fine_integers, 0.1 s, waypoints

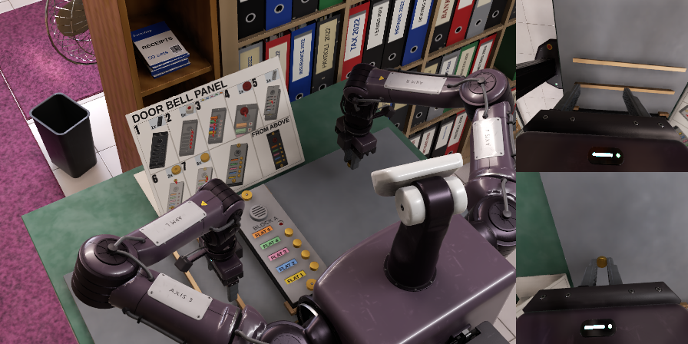R 557 -327 81, 1 0 -100, -100 4 -1, 18. L 408 143 121, 0 0 -100, 100 -3 0, 80. Base. Camera -305 503 1441, 54 -34 -77, -54 -84 0
55669,-32651,8148,-21754,22576,-18,1804,40847,14312,12058,22595,21825,27,8018,0,0,0

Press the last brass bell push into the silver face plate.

55295,-30354,8503,-21744,22638,-19,5,40898,14351,12042,22598,21781,-16,8018,1,2,-1
